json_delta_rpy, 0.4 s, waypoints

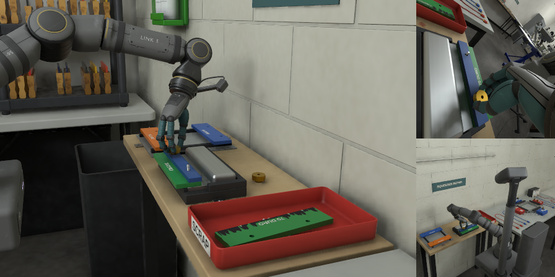R 498 43 66, 1 0 -100, -79 -61 0, 23, tips 13 21 104, 19 55 105, 3 58 106. Base. Camera 245 -834 342, 34 90 -27, 94 -35 0

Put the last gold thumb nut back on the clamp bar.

{"arm": {"position": {"x": 7.8, "y": -4.5, "z": 25.7}, "rotation": {"roll": 0.4, "pitch": 0.2, "yaw": 42.0}, "grip": 0.49, "thumb": {"thumb_x": -0.1, "thumb_y": -7.8, "thumb_z": 0.0}, "index": {"index_x": 0.0, "index_y": 10.0, "index_z": 0.0}, "middle": {"middle_x": 2.2, "middle_y": 6.5, "middle_z": -1.2}}, "base": {"forward": -0.1, "left": 0.1, "turn_left": 0.0}}
